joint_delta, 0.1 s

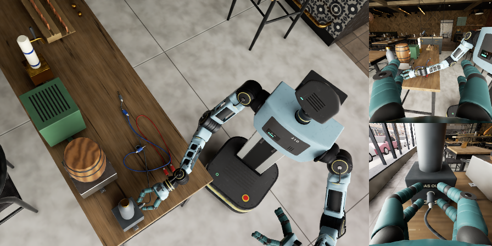R joints 20 17 -22 72 -47 -31 164, 686 -301 70, 93 -26 -25, -26 -96 1, 25, tips 19 -21 131, 19 20 131, -19 21 131, -19 -21 131. L joints 42 35 -11 90 -52 90 -147, 472 142 406, -15 -99 -7, -99 15 -2, 112, tips 19 66 131, 19 -66 131, -19 -66 131, -19 66 131. Torso joints 690. Base. Camera 889 -120 1683, -37 -17 -91, -64 76 12

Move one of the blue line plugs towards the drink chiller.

R486511505539534486467500t500500500i500500500m500501500r500500500 B500500500
